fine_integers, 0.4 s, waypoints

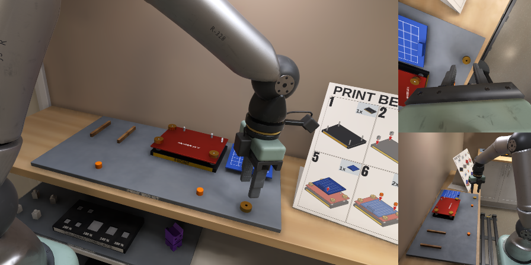R 301 -379 929, 0 0 -100, -91 -42 0, 41. Camera -142 -354 1261, 87 18 -46, 25 -96 9
30099,-37851,92944,-26422,16960,45,4079

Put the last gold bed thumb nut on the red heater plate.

29657,-38218,92867,-26760,16470,19,4079
